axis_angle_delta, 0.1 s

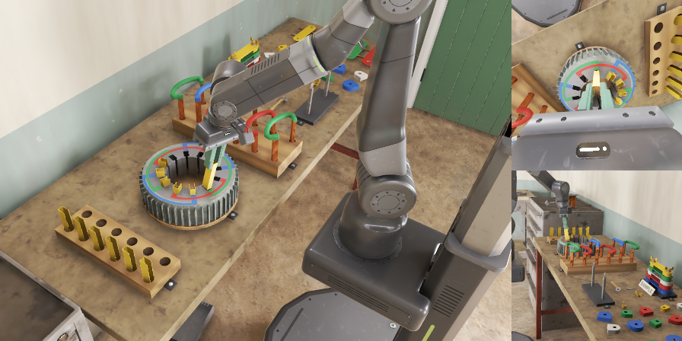R 434 124 168, 17 8 -98, 25 96 12, 13. Base. Camera -65 776 891, 37 -64 -67, -84 -54 5

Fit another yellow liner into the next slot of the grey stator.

position: -0.2 0.0 -0.2; rotation: -0.60 0.80 0.00 1.0; gripper: 1.0
base: 0.0 0.0 0.0
